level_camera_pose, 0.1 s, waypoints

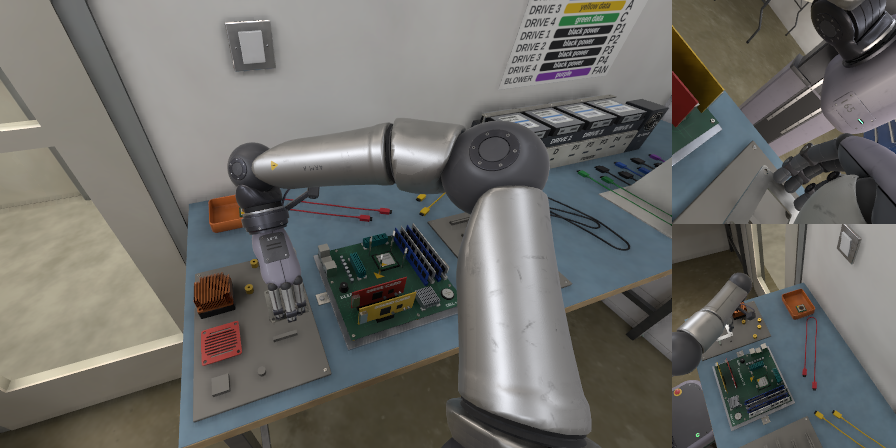R -69 398 275, 0 100 0, 34 0 -94, 45, tips 12 11 104, 17 67 105, 3 70 105, -11 62 102. Base. Head -30 42. Camera 476, 0 67 74, 100 0 0
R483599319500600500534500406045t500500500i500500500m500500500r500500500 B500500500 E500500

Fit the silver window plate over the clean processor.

R504596334500600500532500405030t501514498i500492499m500495499r500499500 B501501500 E499500
